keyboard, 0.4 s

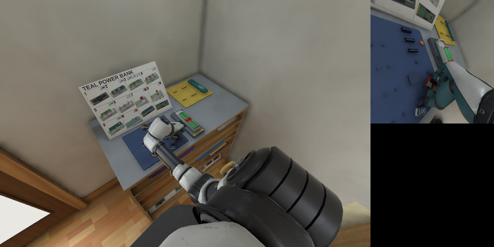R -46 689 510, 22 97 -6, 27 0 96, 16, tips 17 25 106, 17 67 107, 6 43 72, -10 40 64, -21 39 57. Base. Head -46 48. Camera 1523, 0 75 66, 100 0 0

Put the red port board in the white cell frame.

> r1 s1 x15 thumb 0 -1 0 index 0 -1 0 middle 0 0 -5 ring 0 0 -4 little -1 0 -2
